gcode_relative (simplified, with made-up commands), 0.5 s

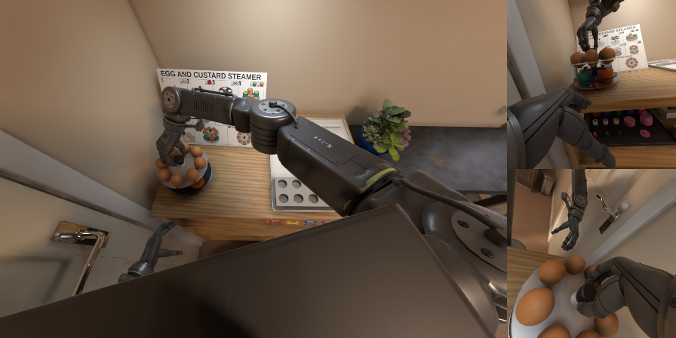R 496 155 138, -1 0 -100, -57 82 0, 28, tips 13 17 105, 20 58 105, 5 58 105, -9 34 56, -18 33 50. L 265 218 8, 27 -57 -77, -96 -9 -27, 81, tips 13 10 103, 18 -89 104, 3 -90 105, -11 -90 102, -24 -88 86. Base. Head -15 60. Camera 117 -14 631, 48 -13 -87, -26 -97 0

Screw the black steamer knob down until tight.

T1 G91 G1 X0.7 Y-1.5 Z0.1 A-0.2 B-0.4 C-45.9 S11.1
T1 M100 (thumb) 1.3 10.7 -3.7
T1 M100 (index) -0.7 -4.9 -1.9
T1 M100 (middle) -0.4 -5.9 -2.7
T1 M100 (ring) 0.1 0.0 -3.1
T1 M100 (little) 0.7 0.0 -1.6
T2 G91 G1 X-0.3 Y-0.3 Z0.1
